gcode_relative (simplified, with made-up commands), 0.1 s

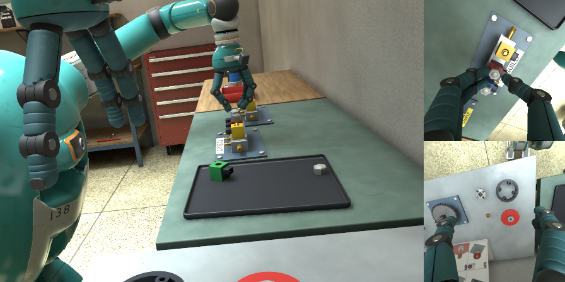R 408 -327 239, 0 0 -100, 0 100 0, 126, tips 0 -75 146, 12 74 147, -12 74 147. L 442 317 112, 1 0 -100, -85 -53 -1, 21, tips 0 21 145, 12 -16 146, -12 -18 146. Base. Camera 573 -616 317, -20 93 -30, 98 17 -13

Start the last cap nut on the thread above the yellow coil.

T2 G91 G1 X16.2 Y-18.6 Z4.4 A-0.1 B0.3 C7.9 S28.1
T2 M100 (index) 0.0 -1.2 1.0
